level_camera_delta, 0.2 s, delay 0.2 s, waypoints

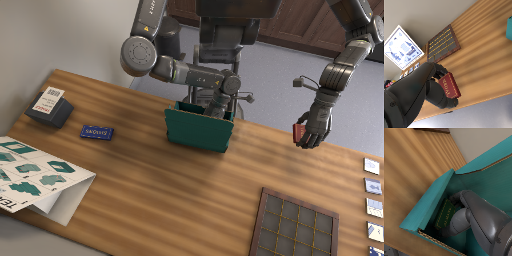R 79 747 329, -22 97 6, -22 1 -98, 84, tips 15 -2 125, 21 98 126, 4 97 125, -12 93 121, -27 94 107. L 406 669 283, 0 100 0, 17 0 99, 70, tips 15 -6 125, 21 -92 126, 4 -91 125, -13 -92 122, -27 -89 109. Base. Camera 1590, 1 91 41, 100 -1 0

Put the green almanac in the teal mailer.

R500504500500500499487t500501500m500499500r500500500l500502500 L500500500500501500485t499485499i500505500m500509500r500502500l500500500 B499500500
